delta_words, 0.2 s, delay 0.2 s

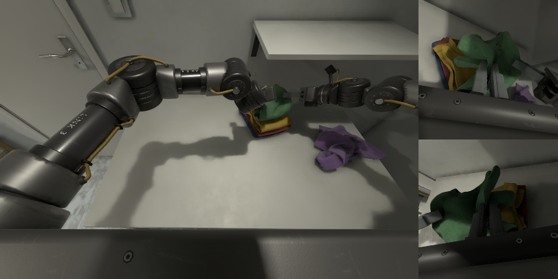R 331 411 525, -60 51 61, 80 39 45, 6. L 215 393 490, 48 54 69, 85 -48 -21, 6. Base. Head 0 54. Camera 574, 0 81 58, 100 0 0

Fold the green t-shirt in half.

R left 11 down 3 away 33 tipaway 5 ccw 2 tipleft 1 close 1 L left 11 down 1 away 32 tipaway 7 ccw 1 tipleft 3 open 1 E500500
